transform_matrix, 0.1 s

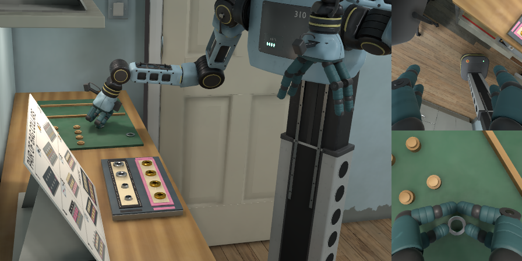R 314 -623 871, 23 -35 -91, -85 -53 -1, 0, tips 19 -6 109, 19 7 110, -19 19 109, -19 -19 109. L 431 289 1209, 0 0 -100, 0 -100 0, 112, tips 19 66 131, 19 -66 131, -19 -66 131, -19 66 131. Base. Camera 1326 813 1494, -68 -65 -34, -70 71 5
right matrix: 0.484 -0.845 0.228 0.314 -0.769 -0.535 -0.351 -0.623 0.419 -0.005 -0.908 0.871; gripper: 0.000; thumb: 0.019 -0.006 0.109; index: 0.019 0.007 0.110; middle: -0.019 0.019 0.109; ring: -0.019 -0.019 0.109
left matrix: 1.000 0.001 -0.002 0.431 0.001 -1.000 -0.001 0.289 -0.002 0.001 -1.000 1.209; gripper: 0.112; thumb: 0.019 0.066 0.131; index: 0.019 -0.066 0.131; middle: -0.019 -0.066 0.131; ring: -0.019 0.066 0.131
base: 0.000 0.000 0.000

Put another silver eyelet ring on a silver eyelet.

right matrix: 0.484 -0.844 0.230 0.314 -0.767 -0.536 -0.352 -0.623 0.420 -0.006 -0.907 0.873; thumb: 0.019 -0.005 0.108; index: 0.019 0.005 0.107; middle: -0.019 0.016 0.107; ring: -0.019 -0.016 0.107
